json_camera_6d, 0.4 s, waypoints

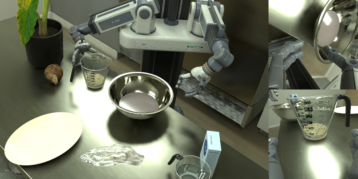R -245 -157 1881, 39 71 -58, -91 21 -35, 126, tips 0 -85 140, 12 84 141, -12 84 141. L 226 0 1610, -62 56 55, -77 -56 -30, 42, tips 0 30 146, 12 -29 147, -12 -29 147. Camera 1144, 7 -78 -63
{"right": {"position": [-0.245, -0.157, 1.881], "rotation": [0.128, -0.670, -0.732, -0.912, 0.210, -0.352], "gripper": 0.126, "thumb": [0.000, -0.085, 0.140], "index": [0.012, 0.084, 0.141], "middle": [-0.012, 0.084, 0.141]}, "left": {"position": [0.226, 0.000, 1.610], "rotation": [-0.143, 0.611, -0.779, -0.770, -0.563, -0.300], "gripper": 0.042, "thumb": [0.000, 0.030, 0.146], "index": [0.012, -0.029, 0.147], "middle": [-0.012, -0.029, 0.147]}}

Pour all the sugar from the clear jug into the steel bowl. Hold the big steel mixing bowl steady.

{"right": {"position": [-0.246, -0.145, 1.884], "rotation": [0.140, -0.665, -0.733, -0.913, 0.200, -0.355], "gripper": 0.126, "thumb": [0.000, -0.085, 0.140], "index": [0.012, 0.083, 0.141], "middle": [-0.012, 0.083, 0.141]}, "left": {"position": [0.226, 0.000, 1.610], "rotation": [-0.143, 0.611, -0.779, -0.770, -0.563, -0.301], "gripper": 0.042, "thumb": [0.000, 0.030, 0.146], "index": [0.012, -0.029, 0.147], "middle": [-0.012, -0.029, 0.147]}}
